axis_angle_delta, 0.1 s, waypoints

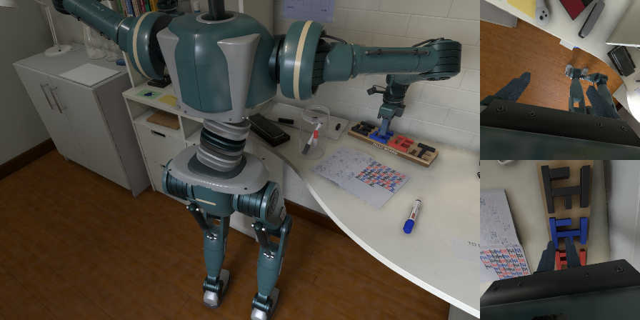R 426 -455 68, 0 0 -100, 96 -27 1, 19. L 313 337 355, 0 0 -100, 0 -100 0, 110. Base. Camera -684 -364 756, 71 33 -63, 38 -92 -5

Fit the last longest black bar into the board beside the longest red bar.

right position: 0.9 7.9 0.0; rotation: 0.09 0.02 1.00 3.4
left position: 0.0 0.0 0.0
base: 0.1 0.0 0.0
